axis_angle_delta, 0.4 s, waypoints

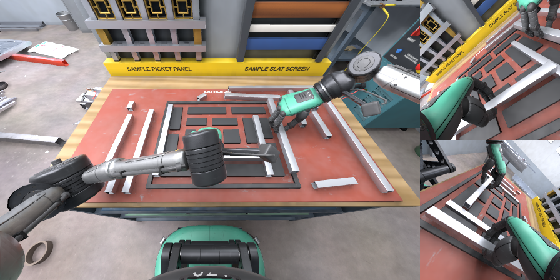R 486 -238 60, 0 0 -100, 2 100 0, 15, tips 15 30 125, 24 61 126, 6 61 126, -10 43 56, -22 42 51. L 386 -9 59, 0 0 -100, -100 0 0, 16, tips 15 -33 123, 24 -63 125, 6 -64 124, -10 -42 56, -22 -42 51. Base. Head 0 41. Camera 194 0 426, 56 0 -83, 0 -100 0

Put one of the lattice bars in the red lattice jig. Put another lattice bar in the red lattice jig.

right position: 0.0 0.0 -2.2; rotation: 0.00 1.00 0.00 0.5; gripper: 0.1; thumb: 0.2 1.4 -0.4; index: -0.1 -0.8 -0.2; middle: 0.0 -0.6 -0.2; ring: 0.0 0.0 0.0; little: 0.0 0.0 0.0
left position: 0.0 0.1 -1.5; gripper: 0.1; thumb: 0.1 -1.1 -0.3; index: -0.1 0.5 -0.2; middle: 0.0 0.5 -0.2; ring: 0.0 0.0 0.0; little: 0.0 0.0 0.0
base: 0.0 0.0 0.0
